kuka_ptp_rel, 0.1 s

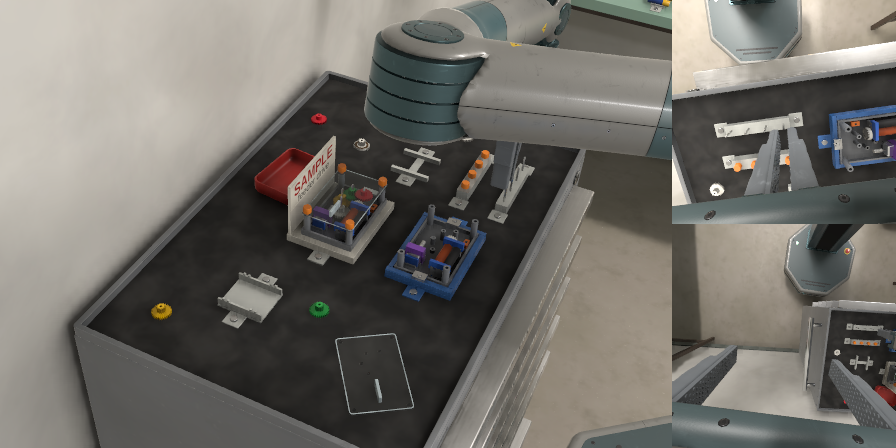R joints -42 137 78 106 -50 101 -116, 471 -225 416, 0 0 -100, 0 100 0, 128. L joints 99 37 -106 132 -92 78 -81, 445 144 59, 0 0 -100, -9 100 0, 12. Torso joints 791. Base. Camera 121 1153 858, 38 -65 -66, -85 -53 3

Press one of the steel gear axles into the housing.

L: PTP_REL {A1 -0.41, A2 -0.05, A3 -0.21, A4 0.03, A5 -0.57, A6 -0.13, A7 0.19}
